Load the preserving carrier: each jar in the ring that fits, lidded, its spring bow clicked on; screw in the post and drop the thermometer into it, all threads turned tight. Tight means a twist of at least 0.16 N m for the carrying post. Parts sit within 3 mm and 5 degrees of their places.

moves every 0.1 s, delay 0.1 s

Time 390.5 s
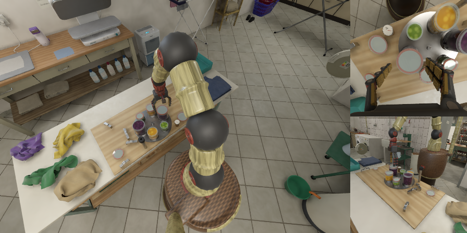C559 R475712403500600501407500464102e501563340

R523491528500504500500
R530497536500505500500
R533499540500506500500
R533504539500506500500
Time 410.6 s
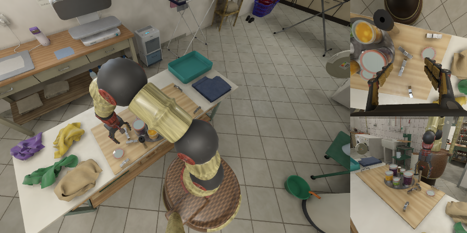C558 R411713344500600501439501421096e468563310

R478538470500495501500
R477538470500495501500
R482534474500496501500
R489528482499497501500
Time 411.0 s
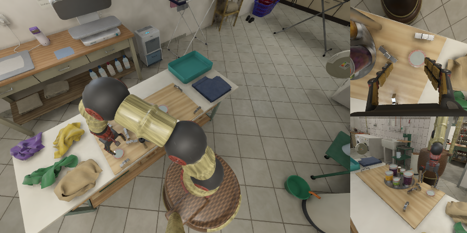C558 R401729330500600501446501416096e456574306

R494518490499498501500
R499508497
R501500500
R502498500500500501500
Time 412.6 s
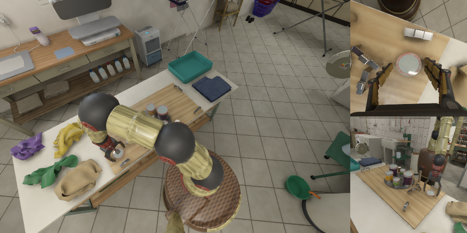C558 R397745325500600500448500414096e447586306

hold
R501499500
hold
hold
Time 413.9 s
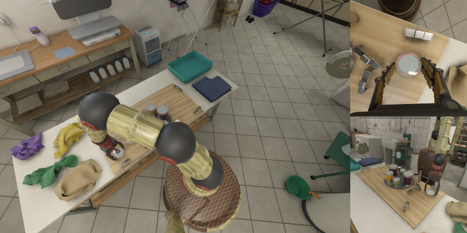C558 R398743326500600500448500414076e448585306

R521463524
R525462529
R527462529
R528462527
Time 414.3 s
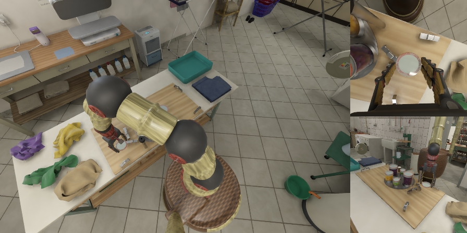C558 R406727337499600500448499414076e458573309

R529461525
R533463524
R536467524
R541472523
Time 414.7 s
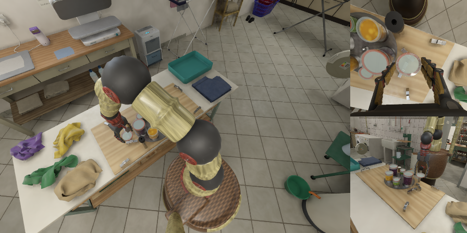C558 R419712347499600500448499414076e472561311

R544476522
R547480519
R548485516
R544495511
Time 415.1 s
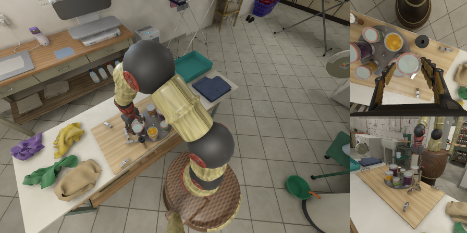C558 R438703356499600500448499414076e486553312

R537506508
R530522505
R526533503
R520533502
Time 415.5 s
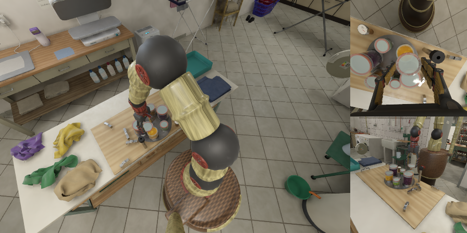C558 R452709360500600500448500415076e492552315

R513524501
R507512500
hold
R502498499
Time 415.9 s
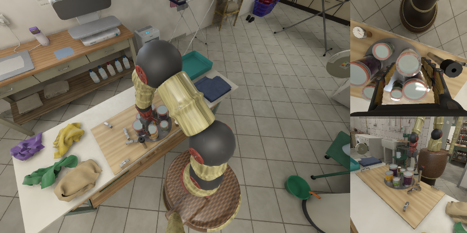C559 R457718360500600500448500414076e490558320

hold
R501499500
R501504500
R501509499
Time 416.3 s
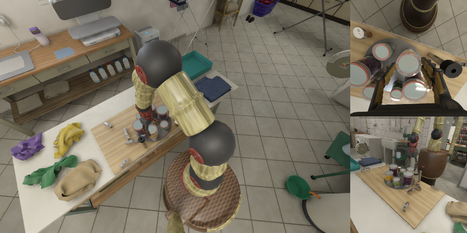C558 R457719360500600500448500414076e490558321

R501509499
R502506499
R502504499
R502503499
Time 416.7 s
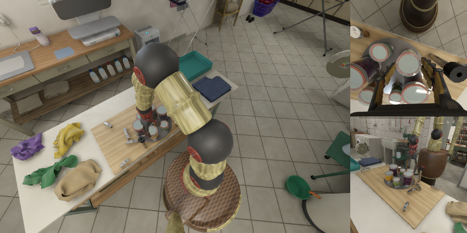C558 R457723359500600500448500414076e488560322

R501502499
R501501500
R501500500
hold
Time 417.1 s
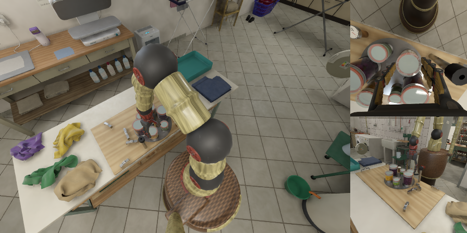C558 R457724359500600500448500414076e487562323

hold
R502498500500500500512
hold
hold
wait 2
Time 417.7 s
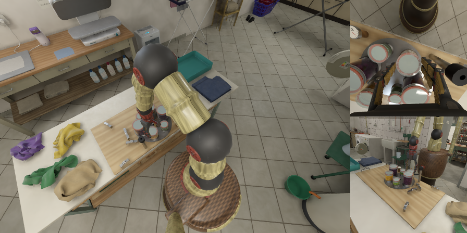C558 R457724359500600500448500414080e487562323

hold
R501497500
R500488500
R498476500500500501460
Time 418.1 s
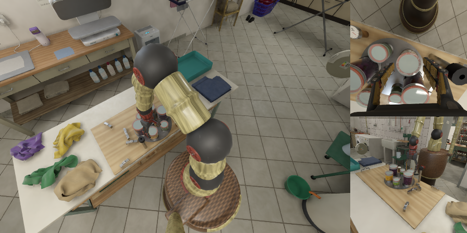C558 R457724359500600500448500414088e487561323

R492466502500500501460
R484464503500500500460
R474472507
R467484508
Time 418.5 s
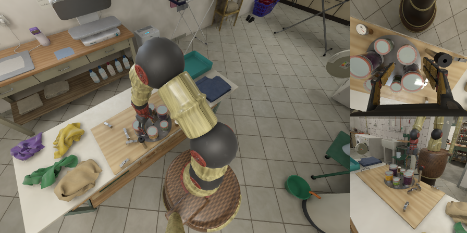C558 R451710361499600501448501414086e490555317

R459495511499500500460
R452501512500499500464
R450504512
R450504512
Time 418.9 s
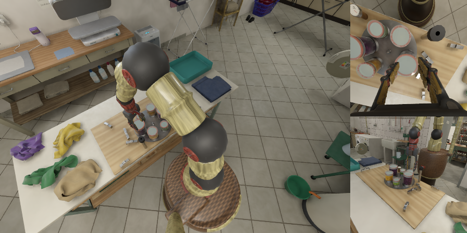C558 R432709366501600500449501414054e482558319

R451505512
R452508512
R452513512
R453517511500499502500
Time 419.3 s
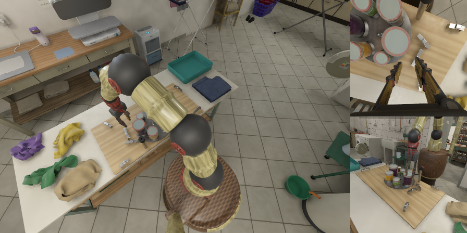C558 R407713372501600500449501414040e466571324

R454519511
R454519511
R454519512
R454519512
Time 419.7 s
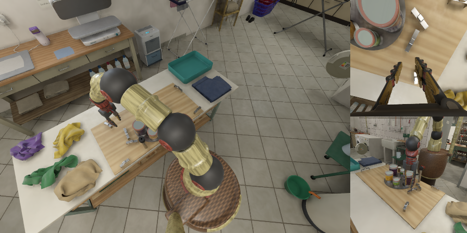C559 R389721376501600500450500414040e457583328

R455519511
R457518510501499501500
R465514508
R475510506
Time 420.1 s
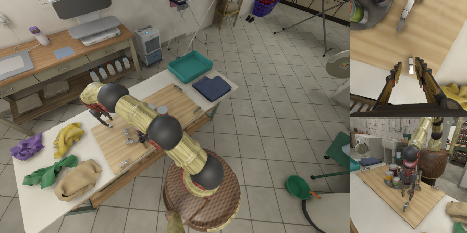C559 R370730380501600500450501413040e445601331

R489503504
R499499501
R502497500
hold
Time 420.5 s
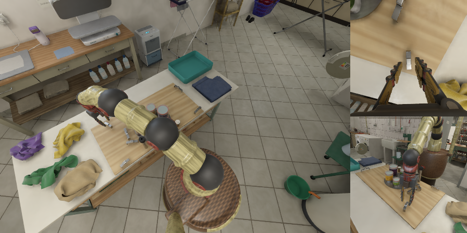C559 R365732382500600501450501413040e442609331

R501499500
R501504500
R502509500
R502512499500501500500
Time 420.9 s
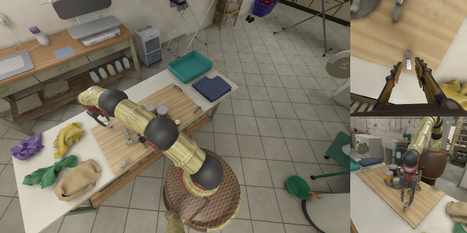C559 R365734382500600501450500413040e442610332

R502511499
R502508499
R502505500500500501468
R502502500
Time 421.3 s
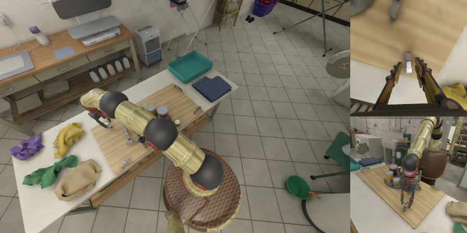C559 R365739382500600501450500414040e441614332

R502500499
Re494507504
hold
hold
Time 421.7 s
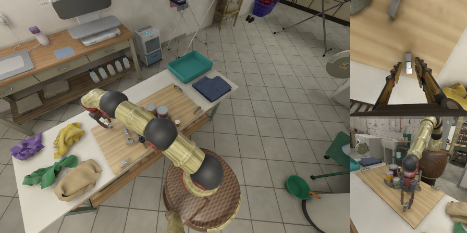C559 R365739382499600500450500414040e441614332

hold
hold
hold
R502498500
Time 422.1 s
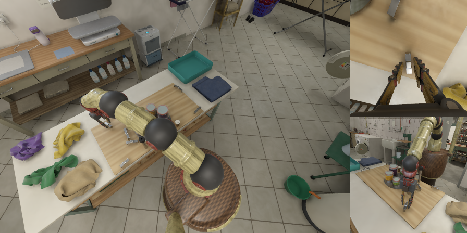C559 R365740382499600500450500414028e441614332

hold
hold
R506489500500498500500
R511480502500495500500
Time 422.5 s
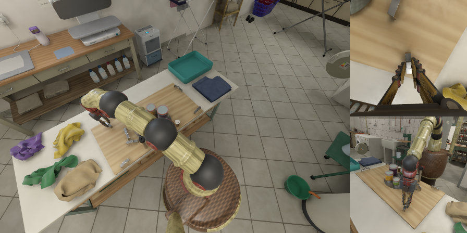C559 R366739382500600500451500413017e441612332

R519477504500490500500
R527481505500486500500
R532483506500484500500
R534483507500483500500
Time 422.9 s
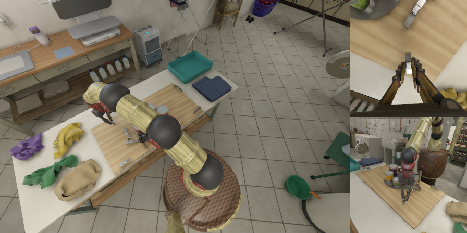C559 R374731384499600501465500406017e445603333

R536484507499482499500
R535484507500482499500
R535484507500482499500
R535483507500482499500
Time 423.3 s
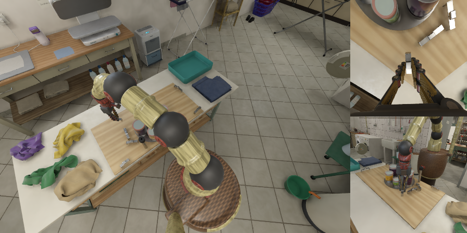C559 R389725387499600501491501400017e453592334

R536483507500482499500
R536484507500482500500
R536485507500482500500
R536487507500482499500
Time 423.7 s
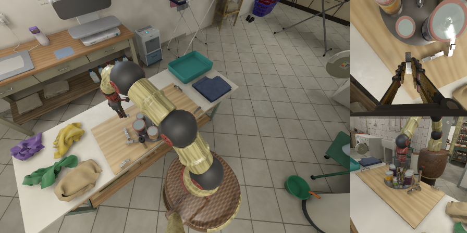C559 R404719390499600501519501402017e462582335

R535491507500482499500
R534494508500482499500
R534497507500482500500
R534500506500483500500
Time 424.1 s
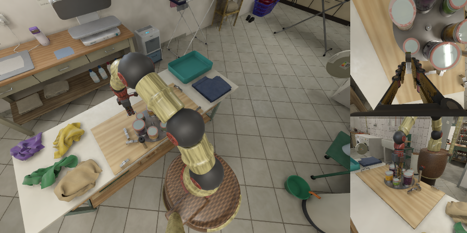C559 R418716394499600501545501411017e470576336

R528502505500486500500
R520503504500490499500
R511502502500494499500
hold
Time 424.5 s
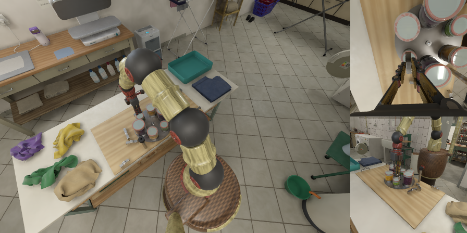C559 R428718396500600500561501421017e475574338

hold
hold
R502501500
R502504500
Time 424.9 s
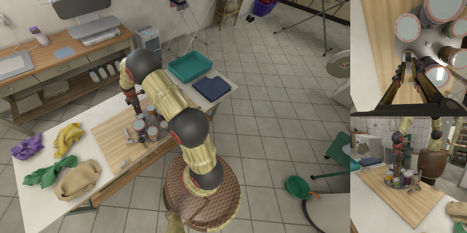C559 R429718396500600501562501422017e476574338

R502506500
R501504500
R502503499
R502502499
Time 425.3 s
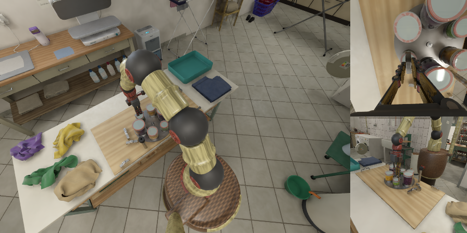C559 R429721396500600500562500421017e475575339

hold
hold
hold
R501502500
R501506500
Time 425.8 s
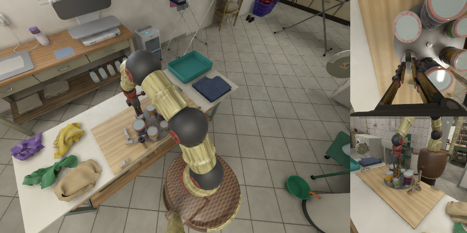C559 R429722396500600501562501421017e475576339

R501508499
R501508499
R502507500
R502506500
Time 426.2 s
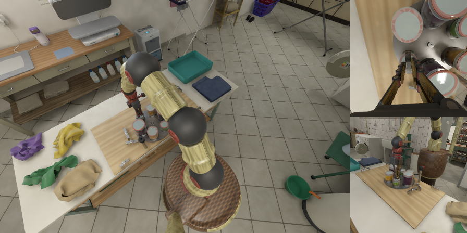C559 R429726395500600500562500421017e474578340

R502505500
R502507499
R502509499
R502512499
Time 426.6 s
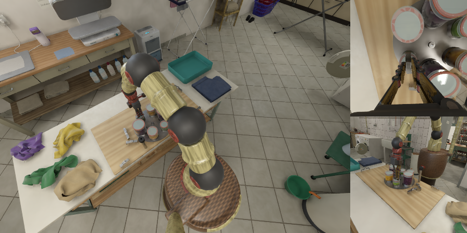C558 R428727397499600501562501421017e473580342

R502513499
R502513499
hold
R502512499
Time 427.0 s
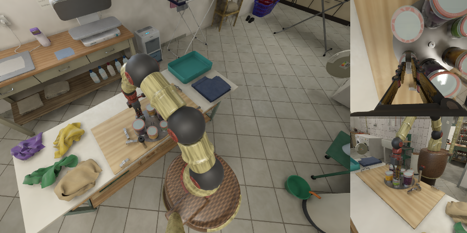C558 R427727398500600501562501421017e472581344

R502508499
R502503499
R502499499
R502495499
